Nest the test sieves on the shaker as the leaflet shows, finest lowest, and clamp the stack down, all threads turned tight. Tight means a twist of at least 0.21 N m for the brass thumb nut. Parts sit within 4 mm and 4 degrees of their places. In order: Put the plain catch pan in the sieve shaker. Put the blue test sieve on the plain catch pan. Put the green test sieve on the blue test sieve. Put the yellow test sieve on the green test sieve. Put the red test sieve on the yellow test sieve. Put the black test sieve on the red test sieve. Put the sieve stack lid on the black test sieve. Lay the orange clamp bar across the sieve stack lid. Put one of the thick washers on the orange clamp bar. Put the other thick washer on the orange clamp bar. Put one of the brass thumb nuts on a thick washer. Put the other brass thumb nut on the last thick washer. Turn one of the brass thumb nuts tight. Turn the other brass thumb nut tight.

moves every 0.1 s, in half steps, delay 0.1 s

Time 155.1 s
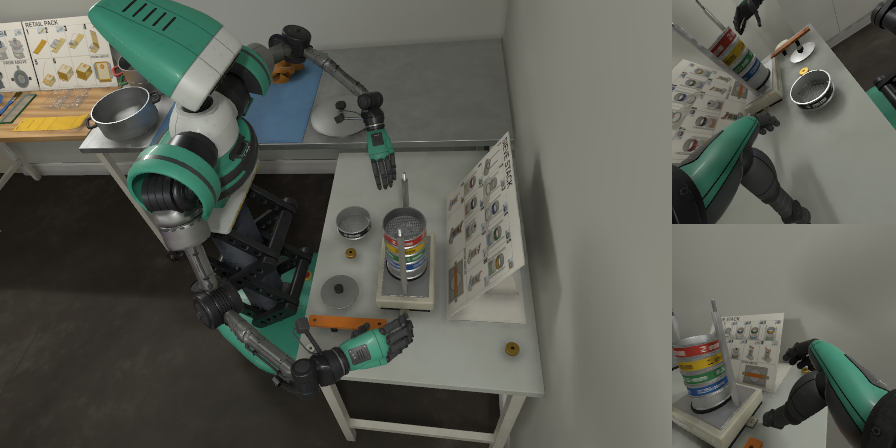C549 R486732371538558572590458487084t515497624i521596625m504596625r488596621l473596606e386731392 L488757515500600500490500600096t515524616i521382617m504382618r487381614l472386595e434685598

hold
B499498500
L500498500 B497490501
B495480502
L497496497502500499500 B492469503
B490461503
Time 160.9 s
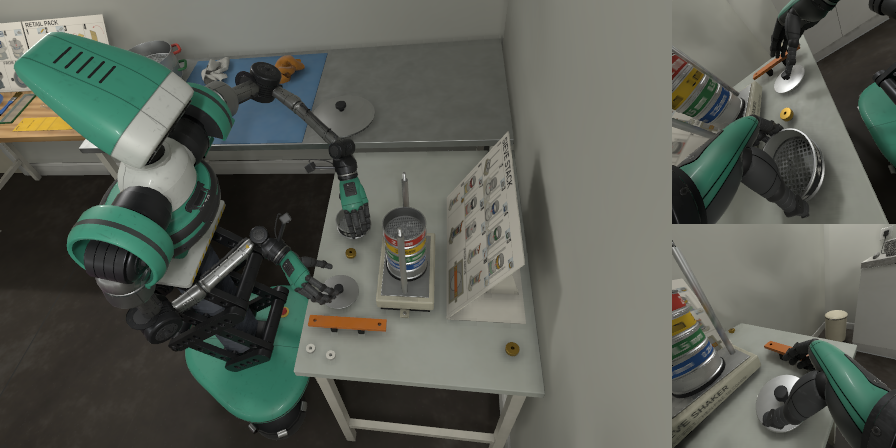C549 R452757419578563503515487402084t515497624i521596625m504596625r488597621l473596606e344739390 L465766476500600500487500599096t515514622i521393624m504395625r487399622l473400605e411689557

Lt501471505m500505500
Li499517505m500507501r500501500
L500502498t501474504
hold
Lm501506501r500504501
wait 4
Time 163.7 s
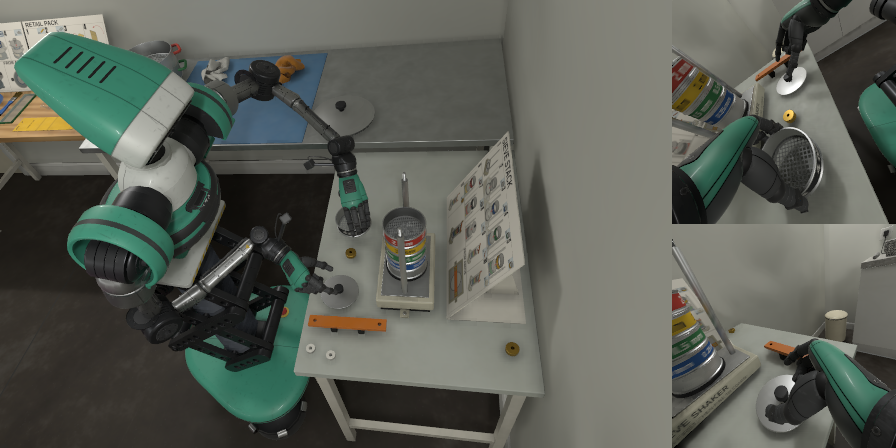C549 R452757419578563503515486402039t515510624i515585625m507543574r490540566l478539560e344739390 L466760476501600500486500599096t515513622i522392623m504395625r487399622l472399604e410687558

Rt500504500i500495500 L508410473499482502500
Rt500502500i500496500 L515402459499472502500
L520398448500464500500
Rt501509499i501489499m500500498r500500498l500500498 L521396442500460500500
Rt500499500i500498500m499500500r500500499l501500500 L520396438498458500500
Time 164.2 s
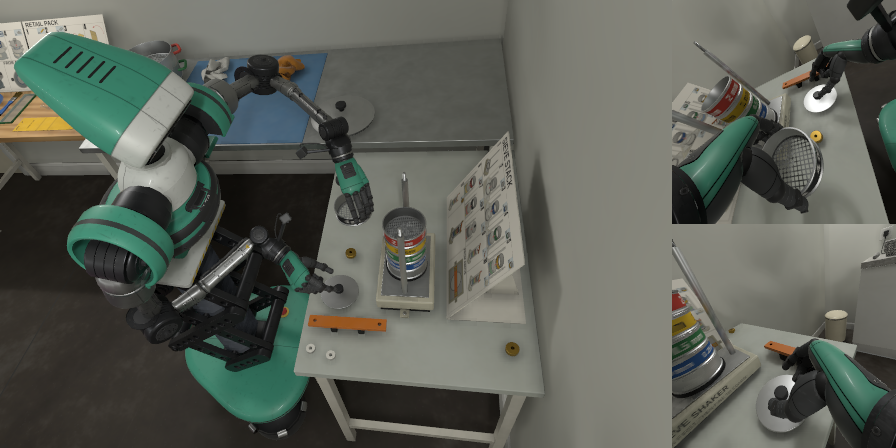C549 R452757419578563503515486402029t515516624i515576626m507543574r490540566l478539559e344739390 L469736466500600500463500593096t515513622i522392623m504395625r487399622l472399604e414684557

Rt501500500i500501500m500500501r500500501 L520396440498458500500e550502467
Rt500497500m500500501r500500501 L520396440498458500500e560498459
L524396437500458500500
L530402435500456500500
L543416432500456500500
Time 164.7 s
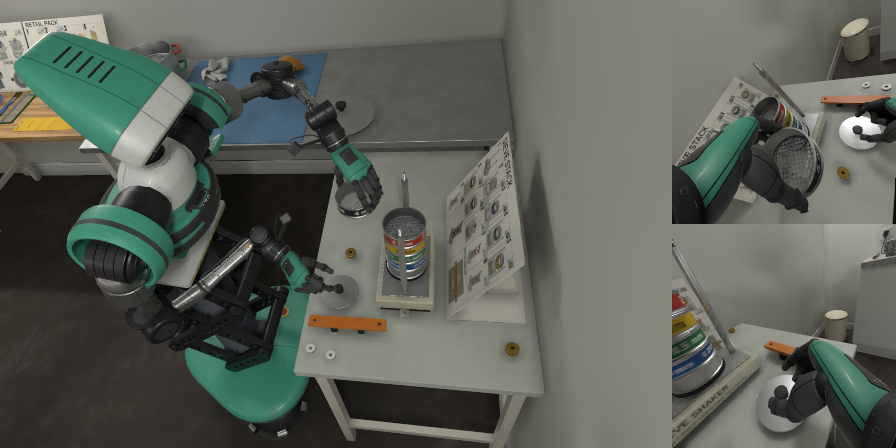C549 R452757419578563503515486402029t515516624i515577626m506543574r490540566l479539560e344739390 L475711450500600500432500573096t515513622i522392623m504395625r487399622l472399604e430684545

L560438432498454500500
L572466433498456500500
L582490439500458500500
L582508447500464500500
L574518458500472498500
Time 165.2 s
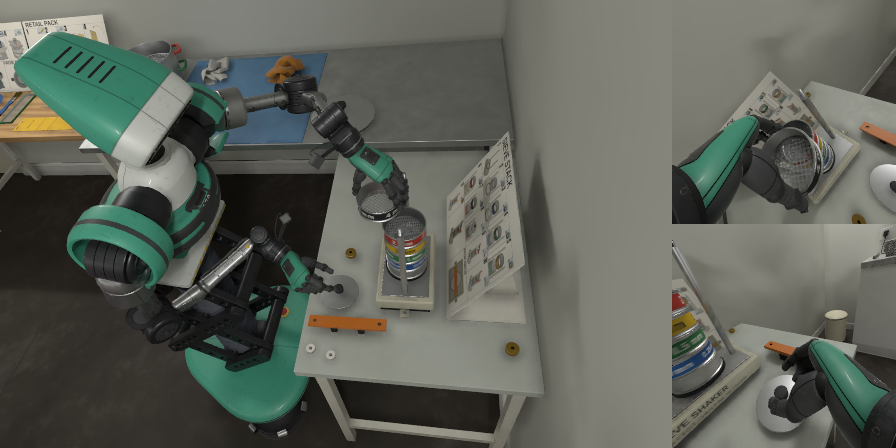C549 R452757419578563503515486402029t515516624i515577626m506543574r490540566l479539560e344739390 L493703434499600499410500543096t515513622i522392623m504395625r488399622l472399604e445683521

L557518470500480498500
L537512481500486498500t500474504i498518505
L520508491
L510504498500496498500
L504502499
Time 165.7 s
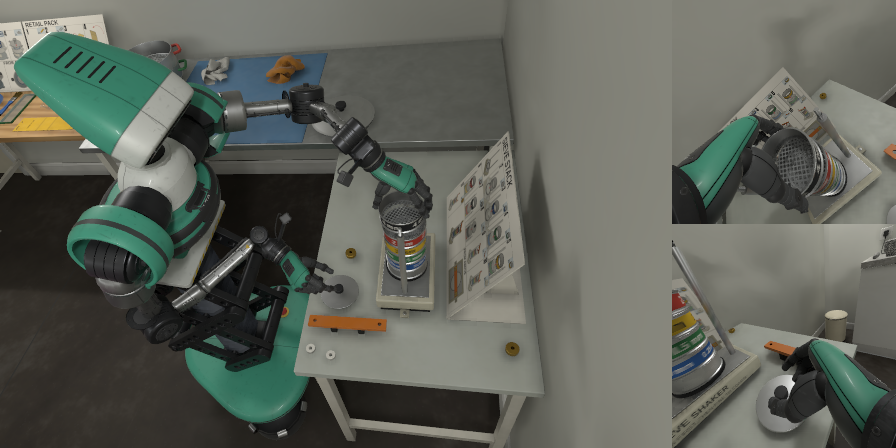C549 R452757419578563503515487402029t515516624i515577626m506543574r490540566l479539560e344739390 L502706429500600499406500533096t515513622i522392623m504395625r487399622l472399604e448683513

hold
hold
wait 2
L500502498
L500506498
L499510496
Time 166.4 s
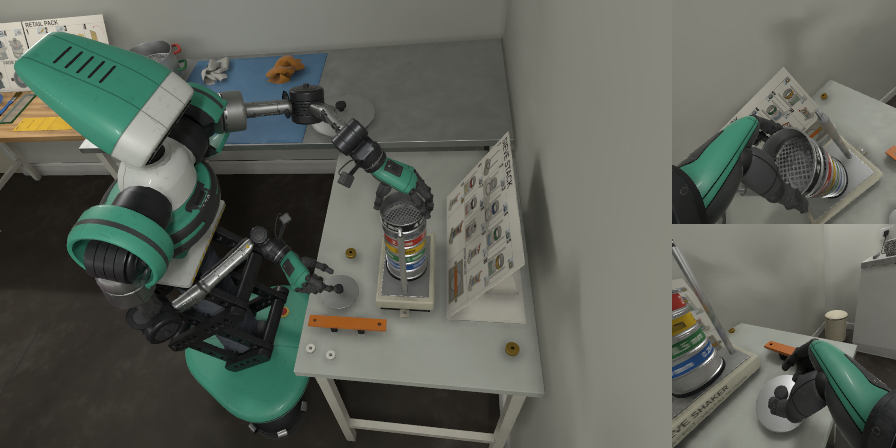C549 R452757419578563503515486402029t515516624i515577626m506543574r490540566l479539560e344739390 L502706429500600499405501533096t515513622i522392623m504395625r487399622l472399604e448684513

L501510498
L500510498e500498502
L500510500
L500508500
L500508500
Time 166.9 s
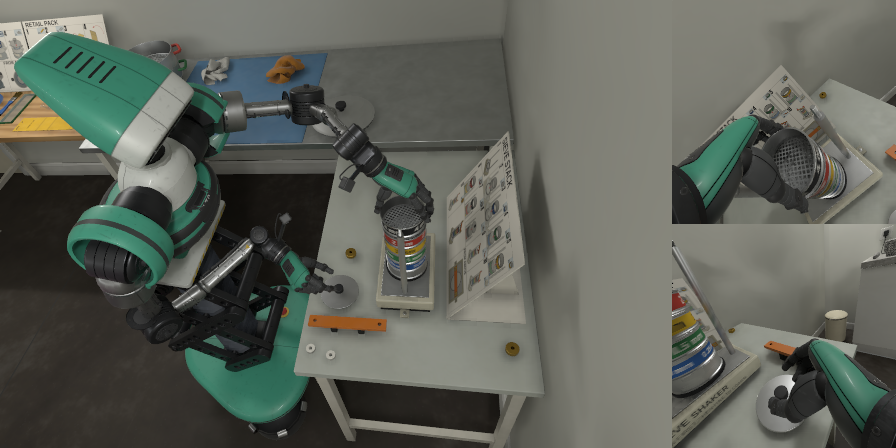C549 R452757419578563503515486402029t515516624i515577626m506543574r490540566l479539560e344739390 L502709429500600499406501533096t515513622i522392623m504395625r487399622l472399604e447684514

L500508500
L498510500
L500510498
L500508498
hold
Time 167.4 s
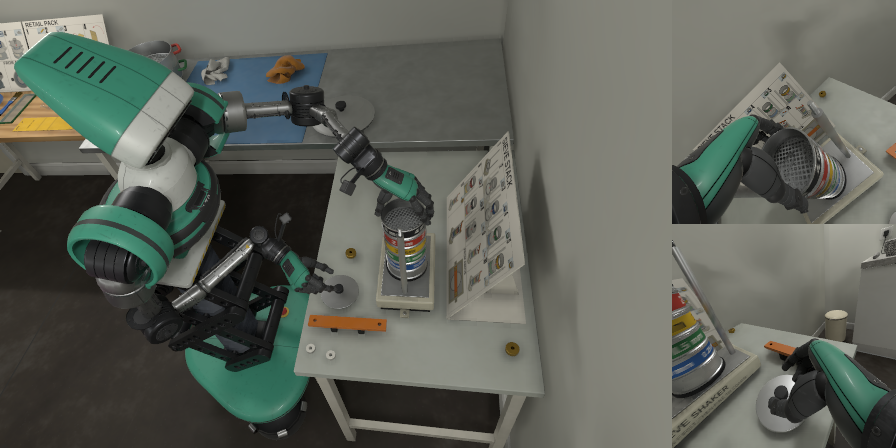C549 R452757419578563503515486402029t515516624i515577626m506543574r490540566l479539560e344739390 L502711429500600499405501533096t515513622i521392623m504395625r487399622l472399604e447685514

L500506500
L500500500
hold
hold
Lt501475504i498519505
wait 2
R507512496 L500498500t500479504i498516504m500505500
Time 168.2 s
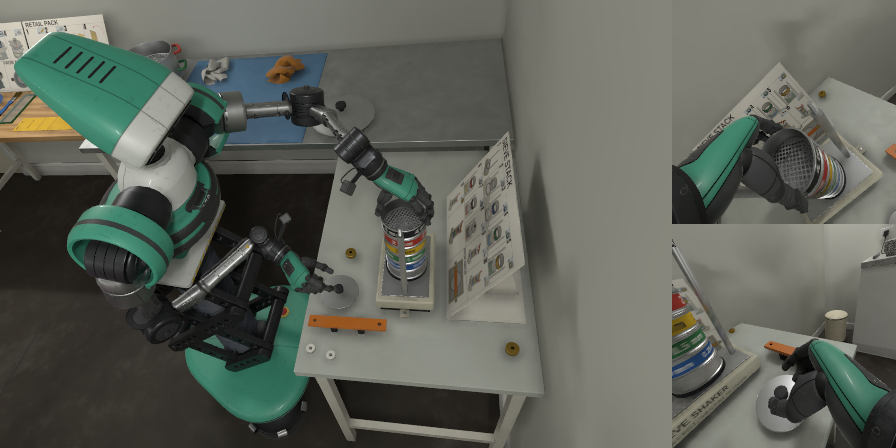C549 R452757419578563503515487402029t515516624i515577626m506543574r490540566l479539560e344739390 L502711429500600499406500533096t515513622i521392623m504395625r487399622l472399604e447685514

R513524495 Lt500491502i499506502m500502500r500501500
R513528495 Lt500501500i500499500m500499500r500499500
R508526498 L498496500m500498500r500498500l500499499
R502526500 Lt500501500i500497499m500498500r500498500l500498498
R500526500500502500500t500503501i500497500 L498494500i500497498m500497499r500497500l500497498
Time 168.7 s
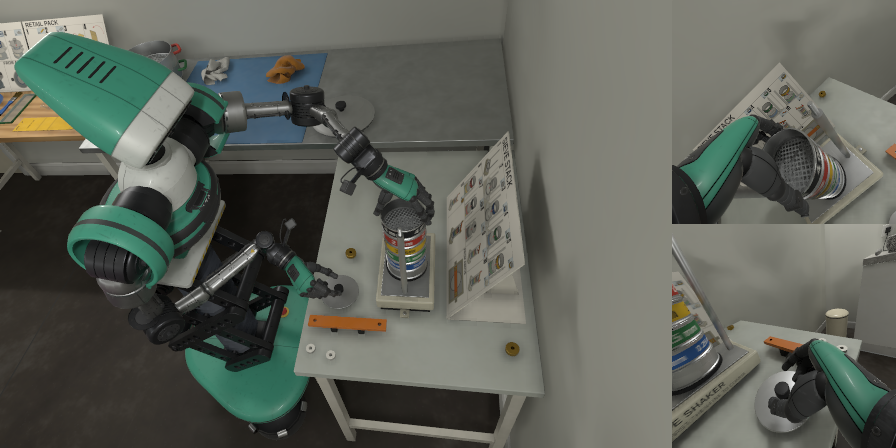C549 R454764418578563503515487402029t515516624i515577626m506543574r490540566l479539560e346740390 L502711429500600499405501533096t515516622i521391623m504393625r487398622l472398603e447685514

R498524500t500505501i500495500 L500492500t500503499i500494497m500496498r500495500l500494497
R500520500t500505500i500495500 L500486498t500509495i500488493m500491494r500488495l500490493
R500512500t500504499i500496499 L500470498t501511494i500490493m500489493r500487493l500490492
Rt501514497i502486497m500500498r500500498l500500498 L500454500t500506495i500496496m500493495r500489494l500494495
Rt499503499i500496499m500501500r500500499l500500499 L500454500t499502498i500501500l500496497
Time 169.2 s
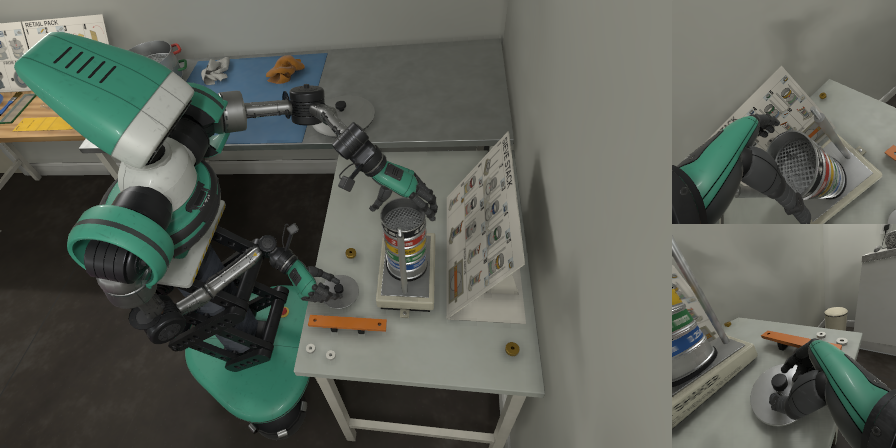C549 R454768418578563502514486402017t516524624i516569625m506543574r490540566l479539559e346740390 L502705428501600499405501533096t515526617i521380616m504382618r487383616l473388597e448683513

Rt500510498i501490498m500500498r500500498l500500498 L498466500t498500499i500502501l499497497
Rt499495501i499506501m500500501r500500501l500500501 L500480500t500499500l499497497
Rt499494502i499506502 L500492500
Rt499493502i499508502 Lt501499500
Rt500496501i500502501
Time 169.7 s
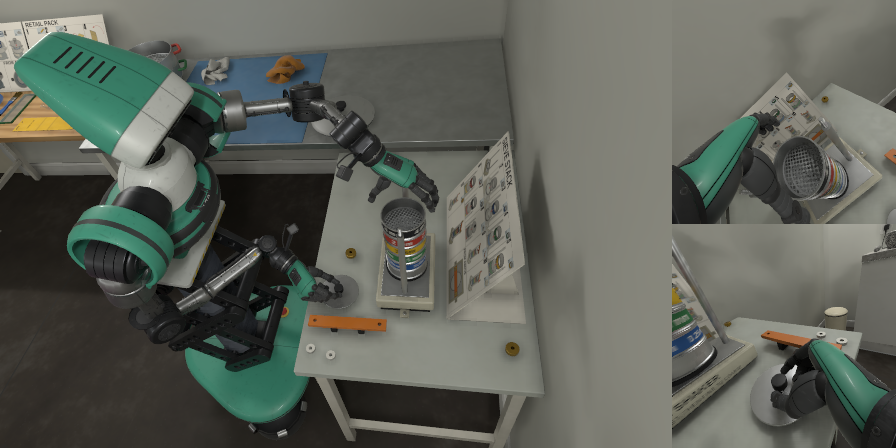C549 R454768418578563502514487402019t515523625i515572626m506543574r490540566l479539559e346740390 L502701428500600499405501533096t515524616i521382617m504382618r487381615l473387596e449681512

Ri500499500
R500502500t499507500i500492500
Ri500492499
Ri500492499
R500500498t499506499i501493499
Rt499507498i501492498
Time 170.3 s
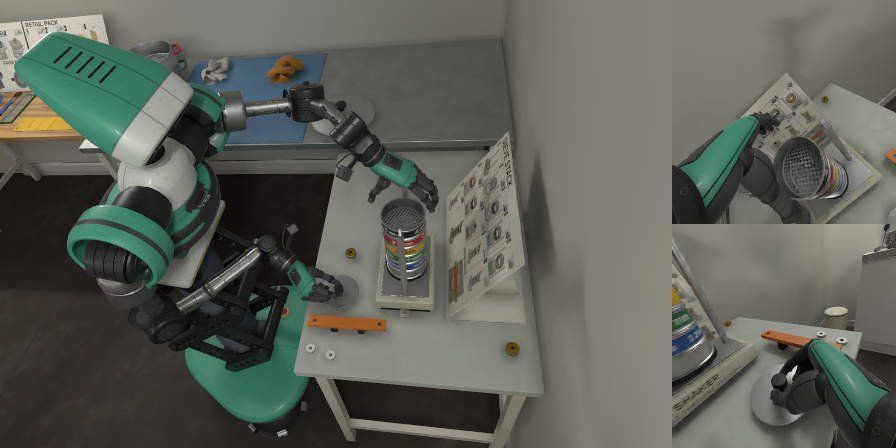C549 R454768418578563503514487402011t516528625i515565626m506543574r490540566l479539559e346740390 L502701428500600499405501533096t515524616i521382617m504382618r487381615l473387596e449681512

Rt501521493i503480493m500500498r500500498l500500498
Rt502526490i504475490m500500497r500500497l501500497
Rt501518494i503483494m500500497
Rt500516495i502485495m500500497r500500497l501501497
Rm500500497r500500497
Rm500500497l500500498
Ri503484495m500500497r500500497l500500498
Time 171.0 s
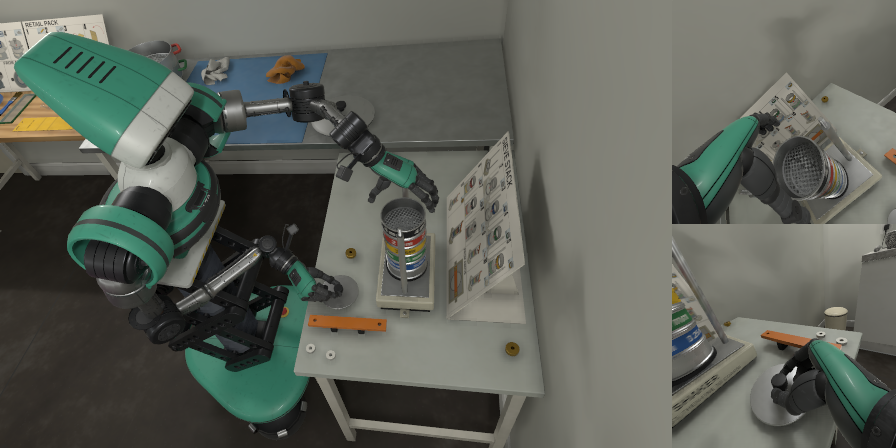C549 R454768418578563502514487402010t516529624i515564625m507544569r490540561l479540555e346740390 L502701428500600499405501533096t515524616i521382617m504382618r487381615l473387596e449681512

hold
R500496500m500500497r500501497l500501498 L499500504
R500478500 L499502521492502502500
R500456500m500500497l500501498e501500496 L499506546483506506500
R500434502500498500500t502516495m500501498r500501499e515502484 L496514579469508509500
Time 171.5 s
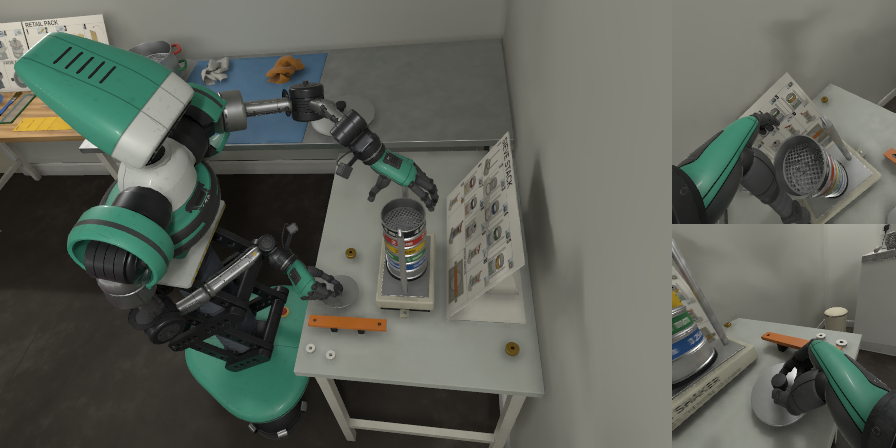C549 R454764418578563503514487402010t515529624i516564625m507544565r490541558l479541552e346740390 L502701432499600494406501534096t515524616i521382617m504382618r487381615l473387596e447683517

R503420503t503517495i502482494l500501499e522504482 L494520604462510511500
R510404506500494500500t504521493i503479492m500501499r499501499e527504492 L492526619456512513500
R514392509500492500500t504524491i504476490r499501499e543504490 L493526623454514513500
R518384508500490498500t504528490i505473489e550504496 L493526623452514514500
R518382508500490498500t504531487i505470487r500501499e550502511 L494526623452512514500
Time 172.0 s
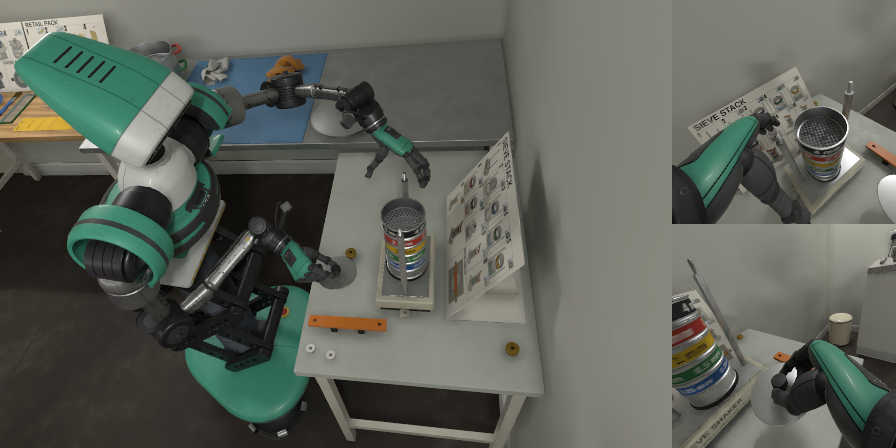C549 R456740420577563507519487403010t516530624i516563625m507545563r490542556l478542551e354741387 L500707459486591460410505543096t515524616i521382617m504382618r487381615l473387596e427689546

R519382510500488500500t504534485i505468485e548500528 L494528621452512514500
R521380509500488500500e559496531 L494528621454512513500
R527384510500490498500e589490518 L495528616455512511500
R535388510500490498500e621480500 L496526604459510510500
R555404514500490500500e639466487 L498520577469508509500
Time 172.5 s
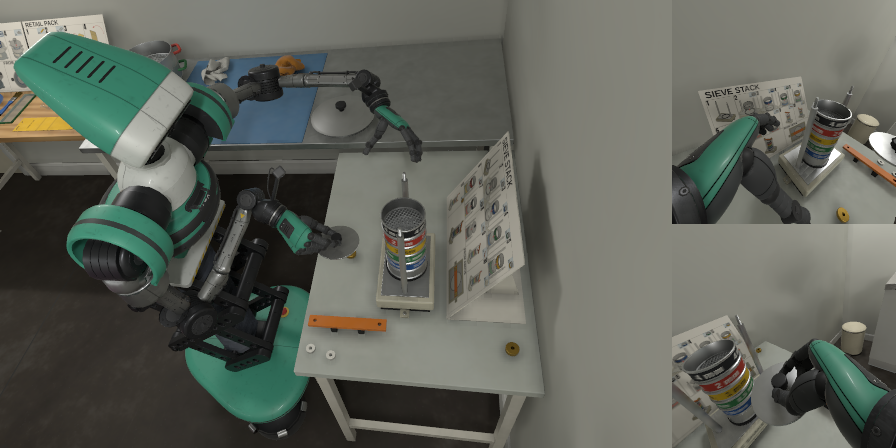C549 R462711423577563514528487405009t515530624i516564625m507545563r490543556l478542551e373739391 L498713486472567432413513548096t515524616i521382617m504382618r487381615l473387596e412690556

R573424513500492500500e638454483 L497514546481506507500
R590448515500494500500e624444476 L499506521491504504500
R598470514e608440470 L498504507
R602484513t506533485i505467484e590436472
R602492513e573440478
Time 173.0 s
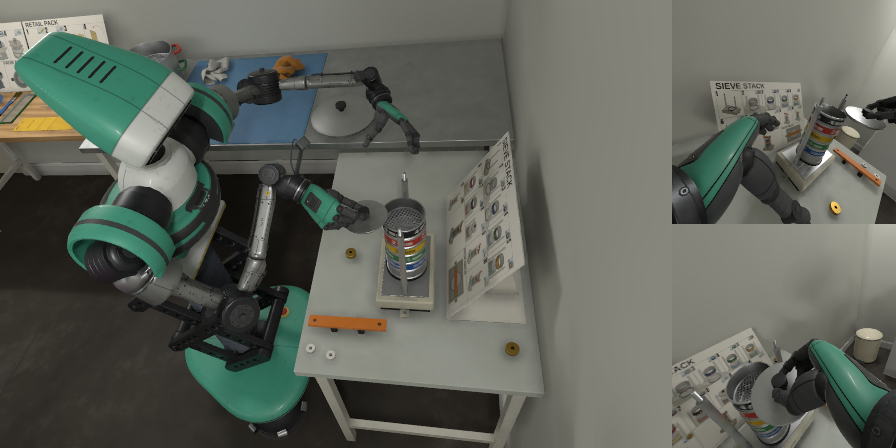C549 R485699426576563517533487406009t515530624i516564625m507545563r490543556l478542551e403725385 L498714493468560427414515549096t515524616i521382617m504382618r487381615l473387596e411692556

R591494511e559448488
R574498509e545456491
R551500506e531468491
R532498503e519476491
R515500501e509490494
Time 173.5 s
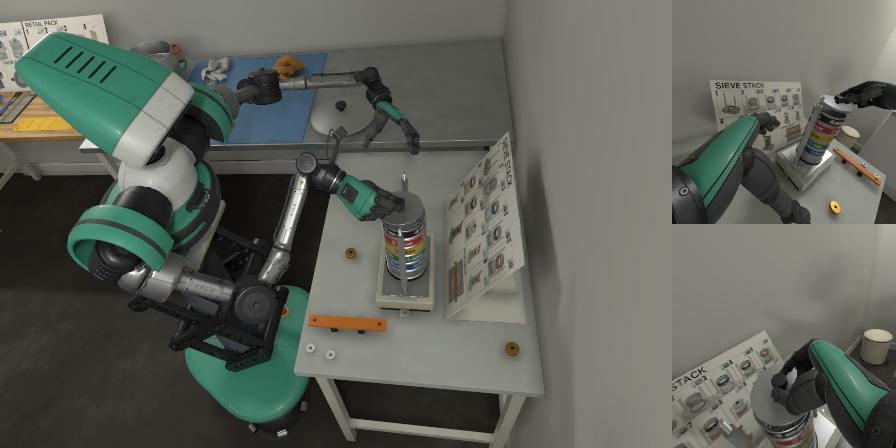C549 R501698428576563518533487406009t516530624i516564625m507545563r490543556l478542551e414714383 L498714492468560427414515549096t515524616i521382617m504382618r487381615l472386595e411692556

R506500501
hold
hold
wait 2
R498504500502498500500
R499508502
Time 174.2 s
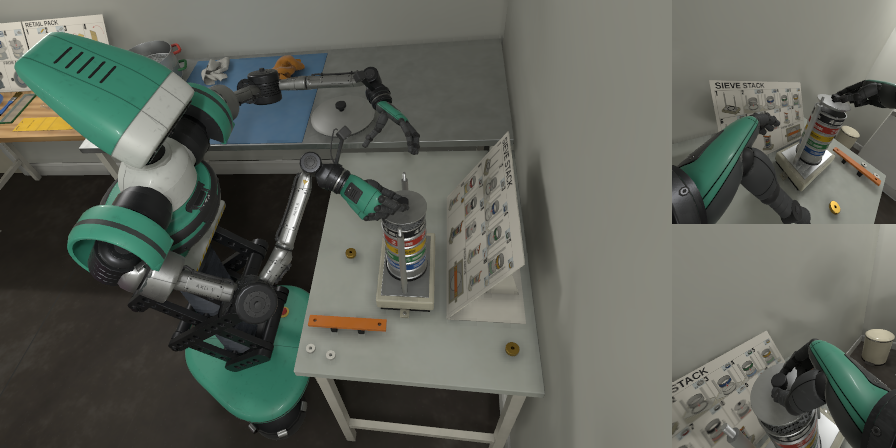C549 R502698428576563518533487406009t516530624i516564625m507545563r490543556l478542551e414714383 L498714492468560427414515549096t515524616i521382617m504382618r487381615l472386595e411692556

R499510502502500501500
R499510502
R499510502
R500512502
R500512500
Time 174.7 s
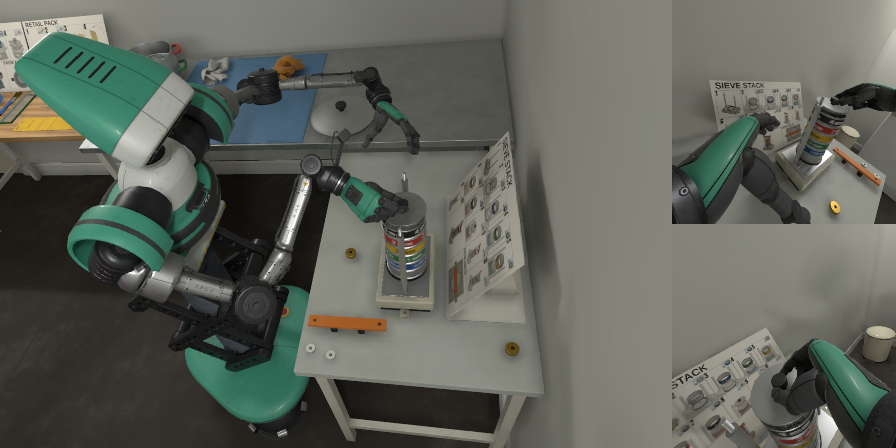C549 R502700429575563519533488406009t516530624i516564625m507545563r490543556l478542551e413715383 L498714492468560427414515549096t515524616i521382617m504382618r487381615l472386595e411692556

R500512498
R500510498
R500508500
R498508500
R498510500
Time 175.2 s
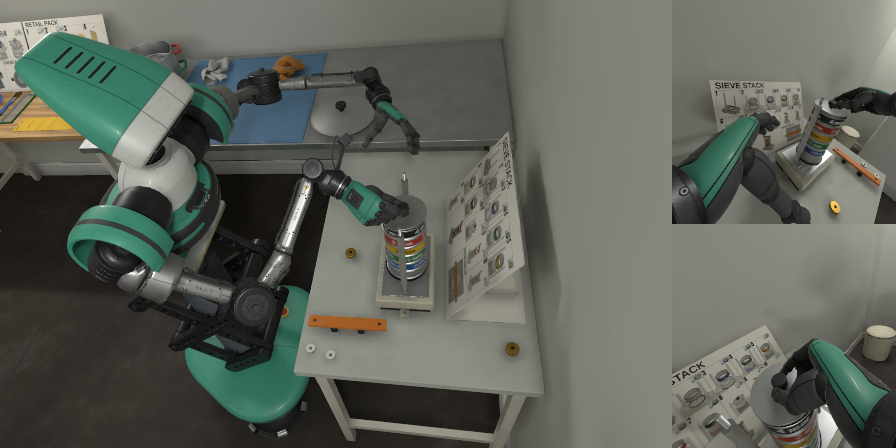C549 R502703429575563519533488406009t516530624i516564625m507545563r490543556l478542551e412716383 L498714492468560427414515549096t515524616i521382617m504382618r487381615l472386595e411692556

R500510498
R500510498
R500512498
R500500500500500500500
hold
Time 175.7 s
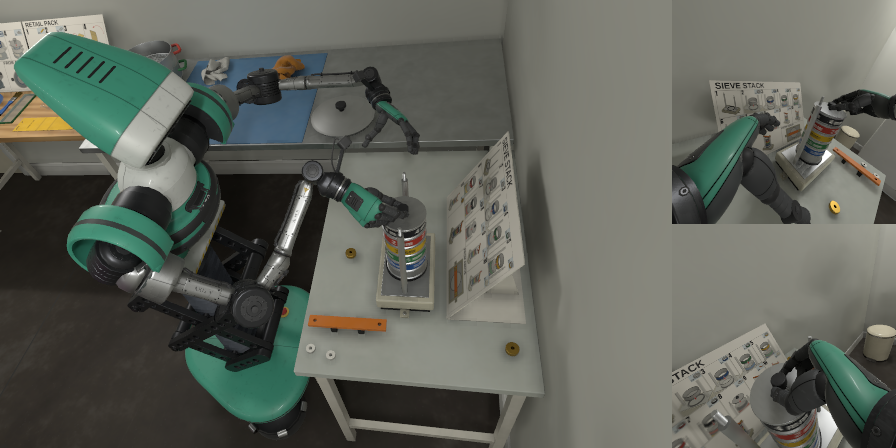C549 R502705429576562519533488406009t518530624i516564625m507545563r490543556l478542551e412717382 L498714493468560427414515549096t515524616i521382617m504382618r487381615l472386595e411692556

hold
hold
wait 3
Lt500499501i500501501m500500501r500501500
Lt500496503i501505504m501503503r500517504l499501501
Lt501493505i502510507m502507505r500555496l501531512
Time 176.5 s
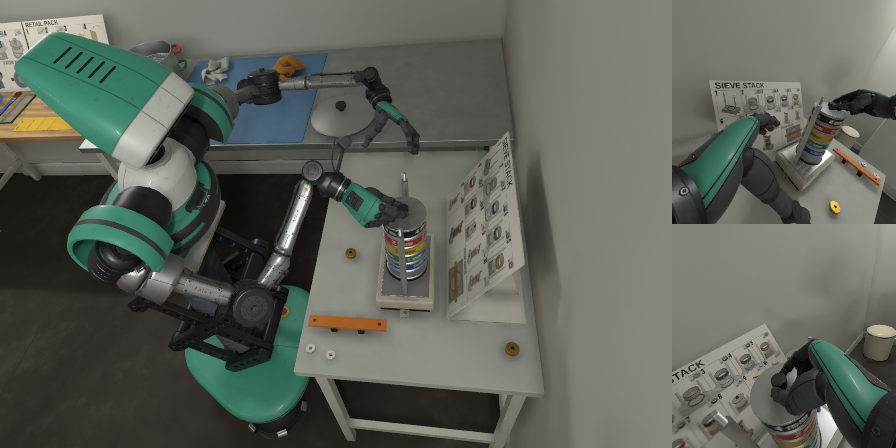C549 R502704429576563519533488406009t517530624i516564625m507545563r490543556l478542551e412717383 L498714492468560427414515550096t515523617i521383618m504382619r487385616l472386595e411692556

Lt502490506i502511506m502510506r502572472l505565499
Lt500491504m502509505r503557454l507570469
Lr502525457l506542456
Lr501505477l501511468
Ll500500487
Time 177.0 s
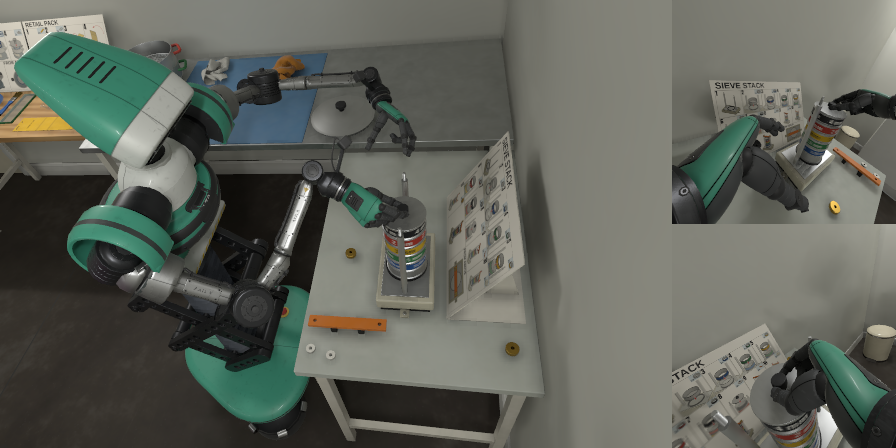C549 R502704429576563519533488406009t517530624i516564625m507545563r490543556l478542551e412717383 L498714492468560427414515549096t515512623i523394624m506393625r490460569l479461565e411692556

hold
Lr500500498
Ll501500498
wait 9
Rt503532486
hold
hold
hold
hold
hold
hold
R500498500t502525491i504474490
Rt501509498i501491498
R500496500t500499500i500501500
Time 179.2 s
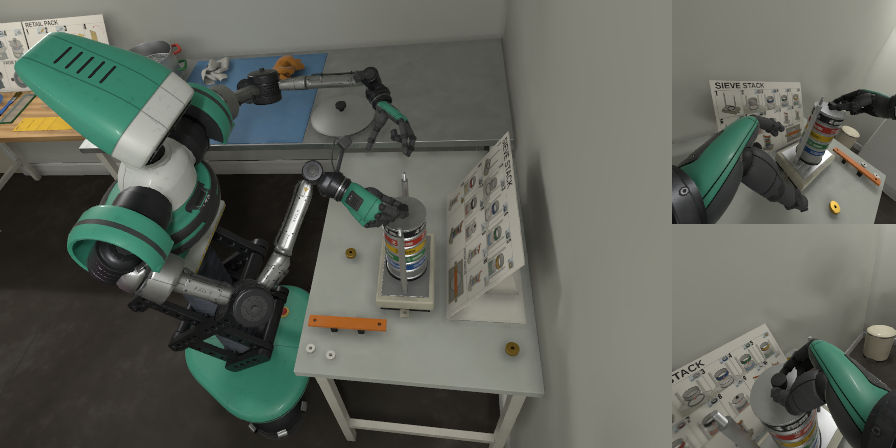C549 R502704429576563519533488406010t517530624i516564625m507545563r490543556l478542551e412717383 L498714492468560427414515549096t515512623i523394624m507393625r490460566l479461560e411692556

Rt500499500
R500496500t500499500i500502500
R500492500t500498500i500502500
R496482501t500494500i500505500m500499502r500499501l500499501
R489468498500498500500t499489500i500510500m500499506r500497503
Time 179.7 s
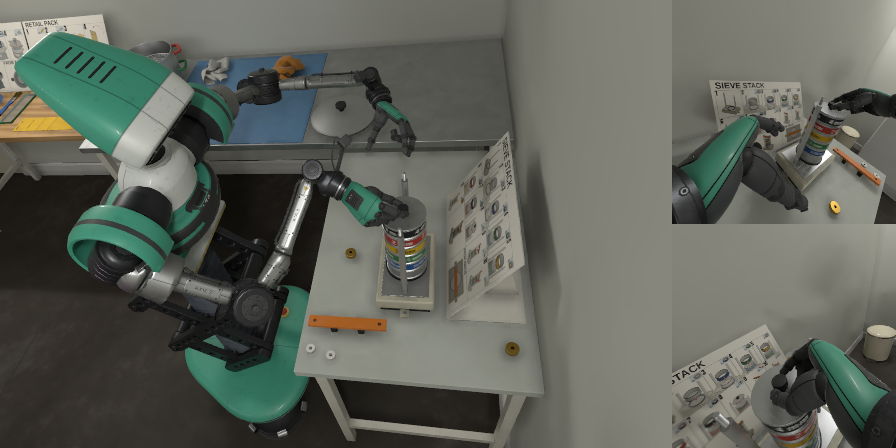C549 R502703429576563519533488406016t517526624i516568626m507545563r490542556l478541551e412717383 L498714492468560427414515549096t515512623i523394624m507393625r490460566l479461560e411692556

R481454488500490502500t499490500m500498507r500498506l501498505
R475448473502478501500m500499507r500499504l501499504
R470452452505460503500t499498500m499500506r500500503e483506420
R468462434505446503500r500500502l501499503e469506386
R469472423505440503500r500500502e450506376
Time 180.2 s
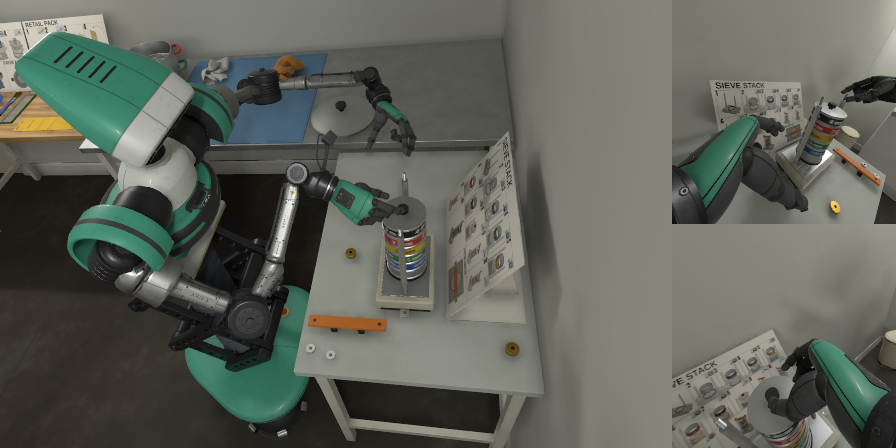C549 R495692422567563538555491417029t515516625i516577626m506543573r490540562l479539556e409717369 L498714493468560427414515549096t515512623i523394624m507393625r490460566l479461560e411692556

R473484422505438503500r500500502
R479498423505440505500r500500502l500500502
R485514421505442505500r500500502
R491530420505442503500r500500502
R496544417507442502500
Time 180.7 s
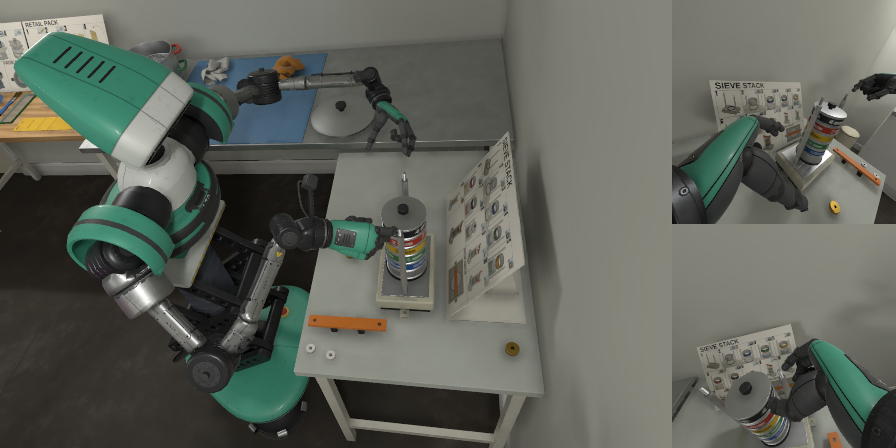C549 R489693404537563568589496455029t515516625i516577626m506543574r490540565l479539559e392717345 L498714493468560427414515549096t515512623i523394624m507393625r490460566l479461560e411692556

R500552414507442504500
R504554413507444504500
R506556412507444502500
R504556415507444502500
R503554419505446503500
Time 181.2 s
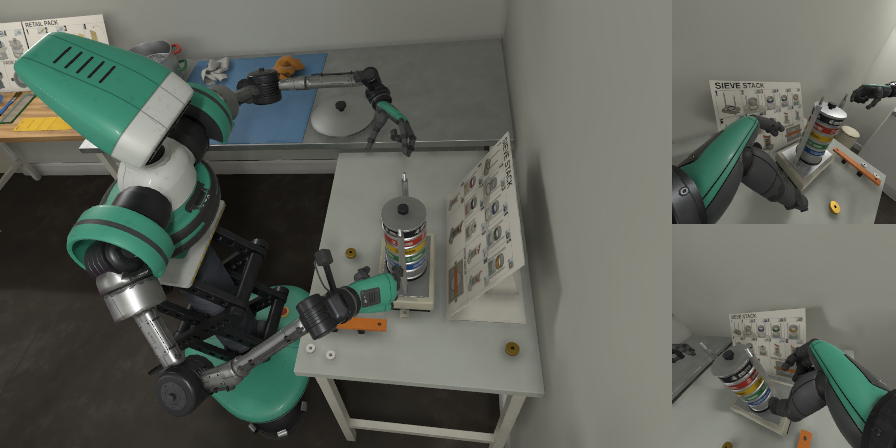C549 R487706383498560580600500502029t515516625i516577626m506543574r490540566l479539559e387713336 L498714492468560427414515549096t515512623i523394624m507393625r490460566l479461560e411692556

R503550427505450503500
R501538446504460501500
R500524467502474501500
R498512484500488500500
hold
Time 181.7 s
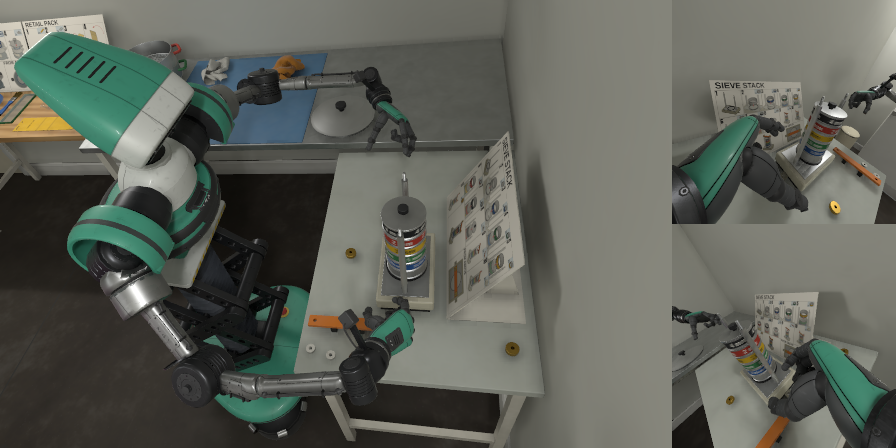C549 R487714371474557578595500532029t515516625i516577626m506543574r490540566l479539559e396708339 L498714492468560427414515549096t515512623i523394624m507393625r490460566l479461560e411692556

hold
R500500500498500500500
hold
hold
hold
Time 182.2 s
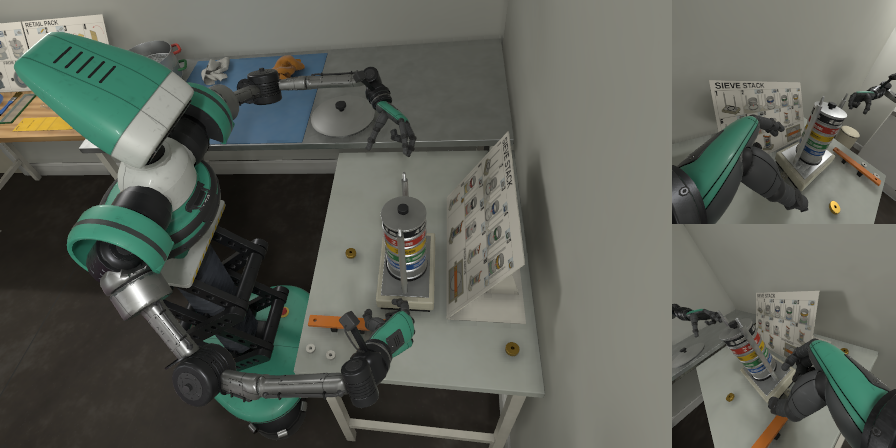C549 R487714371474557578595500532029t515516625i516577626m506543574r490540566l479539559e396708339 L498714492468560427414515550096t515512623i523394624m507393625r490460566l479461560e411692556

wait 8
L488504484503506495500t500490502i500509502m500505500
L473510465506512490500t500484502i500515502m500510500
L453516439511518485500t500484501i500515501m500512500
L441520424514524482500t500488500i500511500m500512500
L431524412516528480500t500490500i500510500m500512500
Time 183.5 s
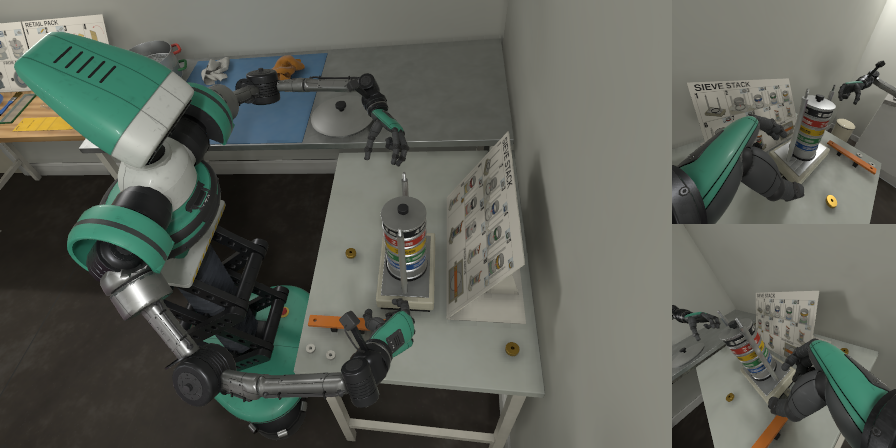C549 R487714371474557578595500532029t515516625i516577626m506543574r490540566l479539559e396708339 L489718482466567435422518560071t515495624i523411626m506406625r490460566l479461560e410692556

L431526410515530478500t500493500i500509500m500512500
L434528407515530476500t500495500i500504500m500506500
L440530403515530476500i500503500m500505500e519518483
L447534398515530478500t500497500m500502500e530526472
L456536395515530478500t500487499i500507499m500506499r500500498l500500498
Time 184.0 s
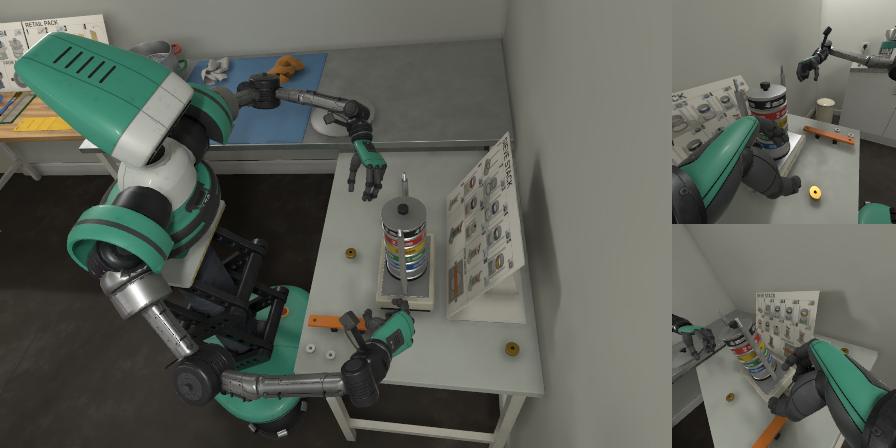C549 R487715371474557578595500532029t515516625i516577626m506543574r490540566l479539559e396708339 L473726460466582454445523581053t515487624i523419626m506418625r490460566l479461560e412697553

L466540393515530478500t500498500i500501500m500502500r501500500l500500499
L474542393517530475500t500503500i500499500r500500501
L478544392517530475500r500500501l500500501
L478544392515530476500
L478546392515528478500t500501500
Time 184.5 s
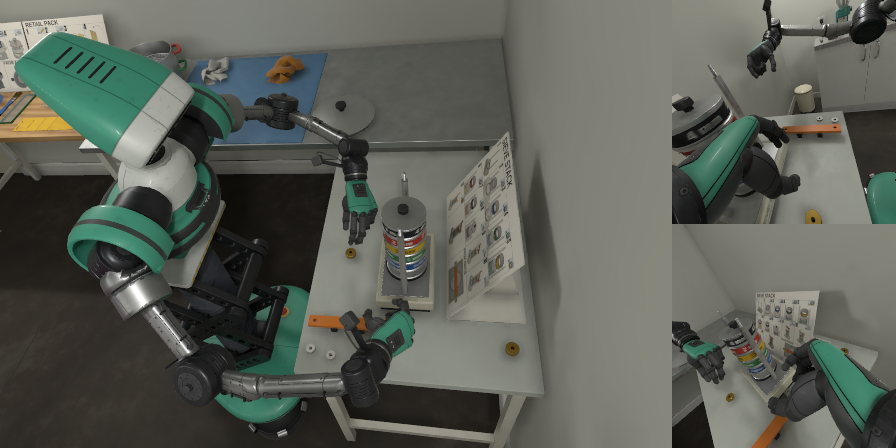C549 R487714371474557578595500532029t515516625i516577626m506543574r490540566l479539559e396708339 L466737434473593474473519594051t515487624i523420626m506420625r490460566l479461559e425707536

L480546392515528478500
L480546392515528476500
L478546392515530476500
L479544396515528476500e536502401
L480542400515526478500e530496402
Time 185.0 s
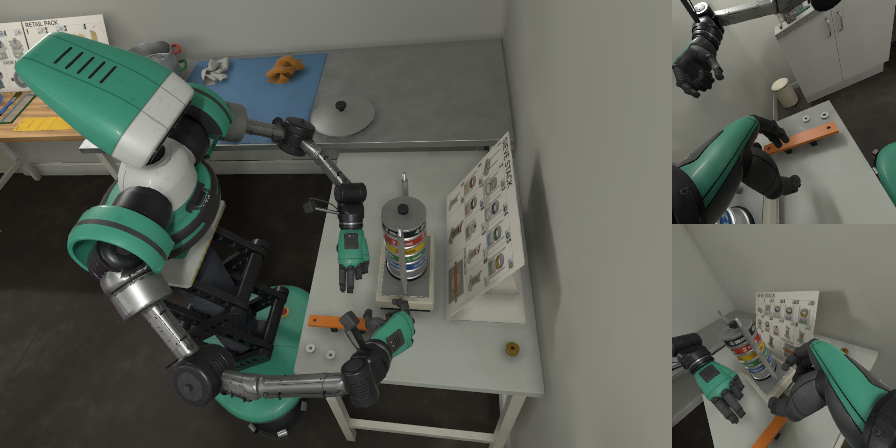C549 R487714371474557578595500532029t515516625i516577626m506543574r490540566l479539559e396708339 L461749407488599491501509600052t515487624i523420626m506420625r490460566l478461560e435711511

L484536415512522481500
L486530431509518486500
L491520455505512488500
L493512473502508493500
L497504488
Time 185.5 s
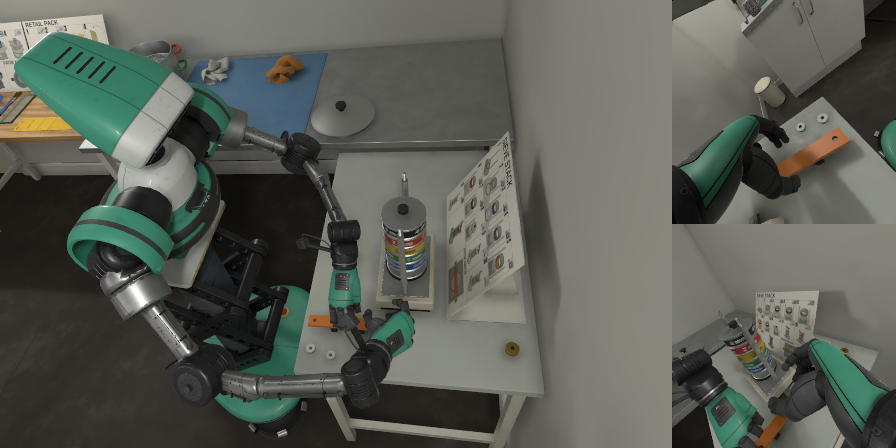C549 R487715371474557578595500532029t515516625i516577626m506543574r490540566l479539559e396708339 L458756392499600500517500599052t515487624i523420626m506420625r490460566l478461560e438711494

L499502496500502498500
hold
hold
hold
L502516500500498500500
L506532499
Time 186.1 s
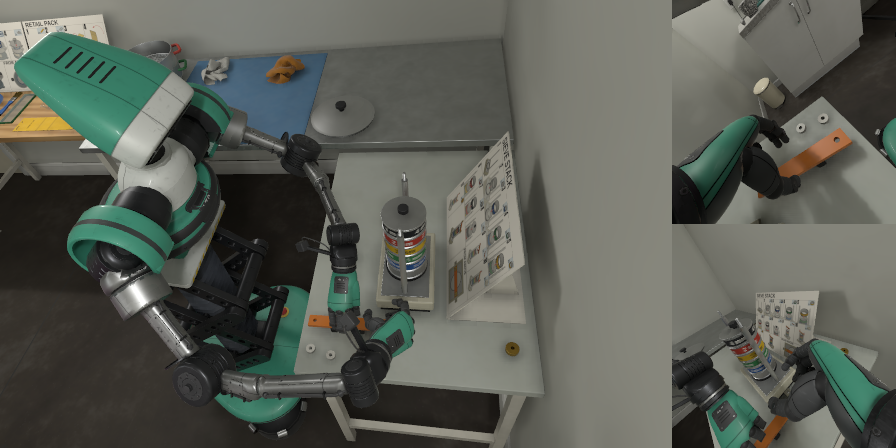C549 R487714371474557578595500532029t515516625i516577626m506543574r490540566l479539559e396708339 L458757392500600500517500599052t515487624i523420626m506420625r490460566l478461560e438711494

L506540501500498502500
L504536499t500497500i500503500m500503500
L500532500t500495500i500505500m500505500
L500528500t500495500i500505500m500505500
L500516502t500495500i500504500m500504500
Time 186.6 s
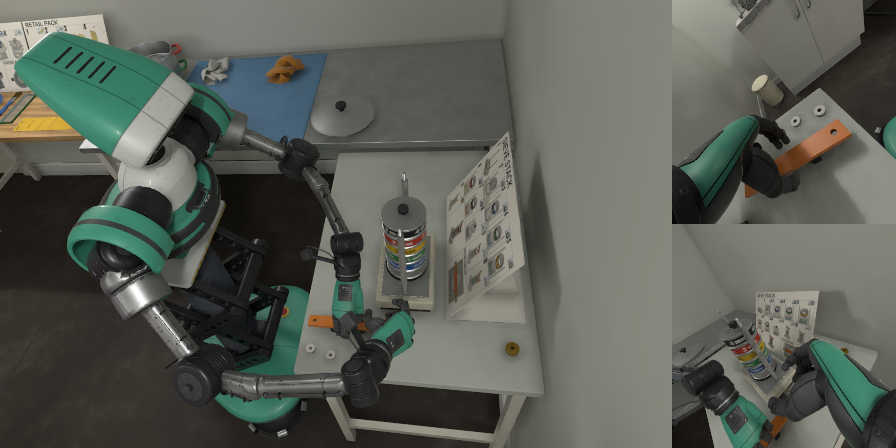C549 R487714371474557578595500532029t515516625i516577626m506543574r490540566l479539559e396708339 L459766391499600500516500599043t515483624i523424626m506424625r490460566l478461560e436713492

Lt500496499m500502499
Lt501486498i500507499m500507498r500500497l501499498
Lt500498500i500502500m500502500r500500499l501500500
Lt499502501i500499500m500499501r500500501
Lt499506501i500503500m500502501l500500501
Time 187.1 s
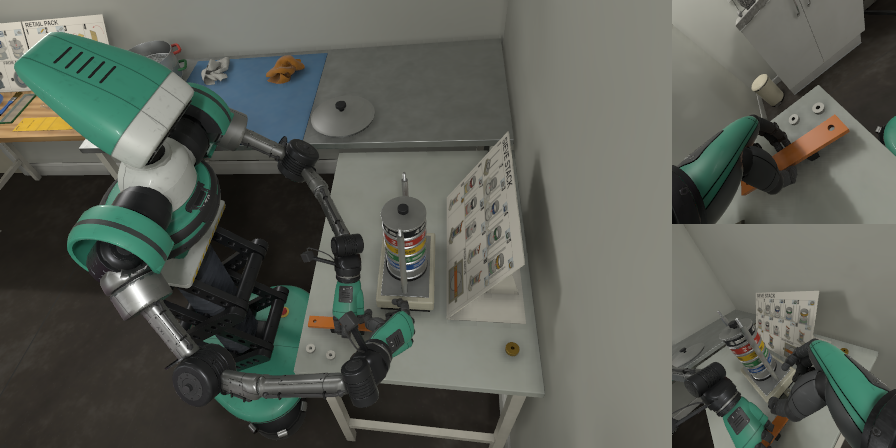C549 R487714371474557578595500532029t515516625i516577626m506543574r490540566l479539559e396708339 L459767392499600500516500599033t515476624i523428625m506428625r490460565l479461559e435714492

Li500505500m500504500r500500501
Lm500505500
Li500499500m500505500
Li500498500m500505500
Lt500498500i500501500m500501500
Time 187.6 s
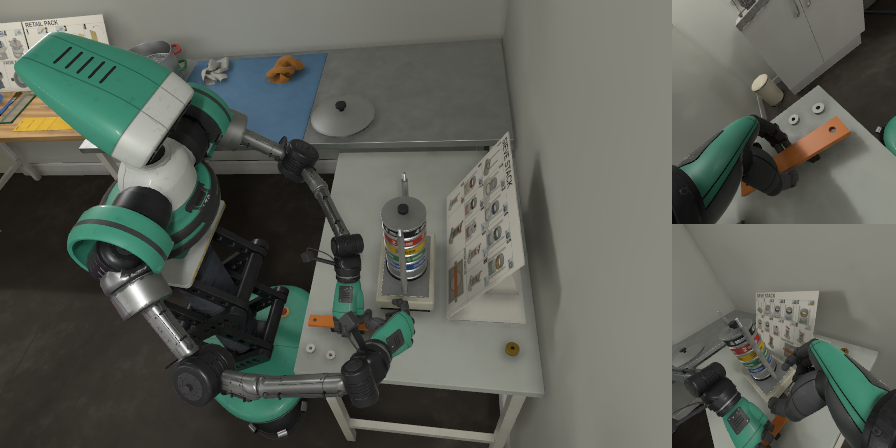C549 R487714371474557578595500532029t515516625i516577626m506543574r490540566l479539559e396708339 L459767392499600500516500599032t515480624i523431625m506434626r490460566l479461559e435714492

Lt501485497i499509498m500505497r500500498l500500499
Lt502472492i499515496m499510495r500500497l500500497
Lt504465487i498517494m499516493r500500497
Lr500500497l501499497
Li498517495m499517493r500500497l501499498
